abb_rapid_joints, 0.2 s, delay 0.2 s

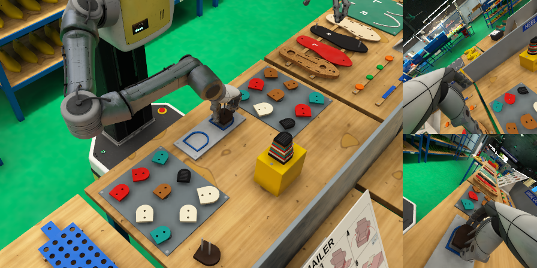R joints 63 53 -60 121 88 -59 -12, 540 -56 843, 0 0 -100, 2 100 0, 55, tips 13 14 134, 26 85 135, 7 85 135, -11 47 60. L joints 75 65 -36 114 72 -101 58, 645 262 1129, 0 0 -100, -100 0 0, 104, tips 9 10 133, 26 -112 135, 7 -113 135, -11 -44 71. Torso joints 603. Base. Camera 1171 -839 1837, -46 49 -74, 73 68 0
T_ROB_R: MoveAbsJ [63.0,52.9,-60.0,121.1,88.3,-59.1,-12.3], vmax, fine, tool0;
T_ROB_R: g_MoveTo 55.1;
T_ROB_R: Set_thumb [12.6,13.8,134.0];
T_ROB_R: Set_index [25.9,84.9,135.3];
T_ROB_R: Set_middle [6.6,85.2,135.3];
T_ROB_R: Set_ring [-10.7,46.9,60.3];
T_ROB_L: MoveAbsJ [75.2,64.5,-35.7,114.2,72.0,-100.7,58.3], vmax, fine, tool0;
T_ROB_L: g_MoveTo 103.7;
T_ROB_L: Set_thumb [8.7,10.1,133.0];
T_ROB_L: Set_index [25.9,-112.4,134.9];
T_ROB_L: Set_middle [6.5,-112.6,135.3];
T_ROB_L: Set_ring [-11.1,-43.7,71.0];
Set_torso [602.8];
Set_base [0.0,0.0,0.0];

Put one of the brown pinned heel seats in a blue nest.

T_ROB_R: MoveAbsJ [61.9,52.7,-60.5,121.1,86.7,-58.2,-12.4], vmax, fine, tool0;
T_ROB_R: g_MoveTo 40.1;
T_ROB_R: Set_thumb [14.6,36.0,130.9];
T_ROB_R: Set_index [25.0,73.8,134.2];
T_ROB_R: Set_middle [6.5,75.1,133.2];
T_ROB_R: Set_ring [-10.7,47.0,60.3];
T_ROB_L: Set_thumb [8.8,9.9,133.1];
T_ROB_L: Set_index [25.9,-112.5,134.8];
T_ROB_L: Set_ring [-11.1,-43.7,70.9];
Set_base [0.0,0.2,0.0];
